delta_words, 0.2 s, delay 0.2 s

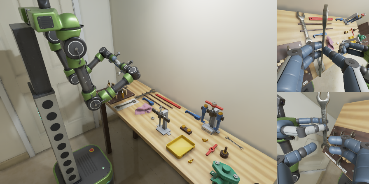R -143 543 1326, -25 44 86, 71 69 -15, 23, tips 0 -21 129, 12 19 131, -12 19 130. L -141 553 1381, 72 62 -30, 14 -55 -82, 0, tips 0 7 144, 12 -8 146, -12 -7 147. Base. Camera 1679, -1 50 87, 100 2 0

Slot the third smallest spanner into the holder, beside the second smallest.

R up 4 near 5 tipaway 0 open 1t500500500i500500500m500500500 L left 48 down 63 away 30 tipaway 9 ccw 7 tipleft 23t500472482i500523487m500525486 B500500500
